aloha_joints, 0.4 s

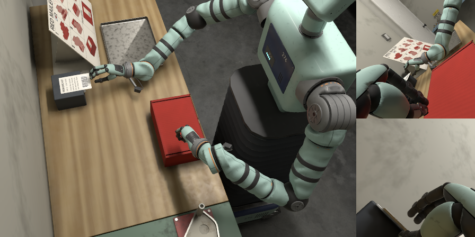R joints 38 37 -58 63 -70 -55 160, 647 -258 81, 91 3 -42, 42 2 91, 22, tips 12 22 105, 18 57 105, 3 57 105. L joints 11 27 -14 122 86 -77 -10, 391 89 134, 18 -38 -91, -38 82 -42, 0, tips 12 -35 104, 18 -42 105, 3 -40 105. Torso joints 324. Base. Camera 612 659 1216, -18 -50 -85, -97 24 6
[0.196, 0.463, -0.238, 2.121, 1.503, -1.351, -0.176, 0.00, 0.012, -0.035, 0.104, 0.018, -0.042, 0.105, 0.003, -0.040, 0.105, 0.660, 0.653, -1.010, 1.093, -1.222, -0.964, 2.792, 0.27, 0.012, 0.022, 0.105, 0.018, 0.057, 0.105, 0.003, 0.057, 0.105, 0.324, 0.000, 0.000, 0.000]

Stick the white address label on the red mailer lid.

[0.196, 0.464, -0.238, 2.122, 1.503, -1.350, -0.176, 0.01, 0.013, -0.038, 0.103, 0.018, -0.039, 0.104, 0.003, -0.040, 0.104, 0.718, 0.602, -1.026, 0.966, -1.260, -0.944, 2.858, 0.27, 0.012, 0.022, 0.104, 0.018, 0.057, 0.105, 0.003, 0.057, 0.105, 0.324, 0.000, 0.000, 0.000]
